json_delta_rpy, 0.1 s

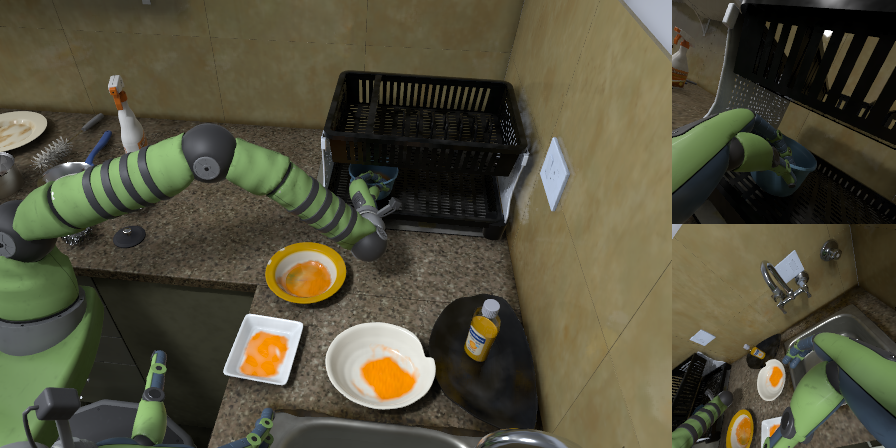R 555 -98 1199, 6 89 -45, 89 -25 -38, 118, tips 15 -28 141, 23 110 144, 6 110 144. L 733 618 937, 42 81 -41, 75 -57 -34, 1, tips 15 -33 146, 23 -49 143, 6 -49 144. Camera 726 -355 1714, -8 72 -68, 99 12 0

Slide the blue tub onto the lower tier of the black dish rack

{"left": {"grip": 0.04, "thumb": {"thumb_x": 0.2, "thumb_y": 2.3, "thumb_z": 0.2}, "index": {"index_x": 0.0, "index_y": -2.7, "index_z": 0.0}, "middle": {"middle_x": 0.2, "middle_y": -2.6, "middle_z": -0.1}}}
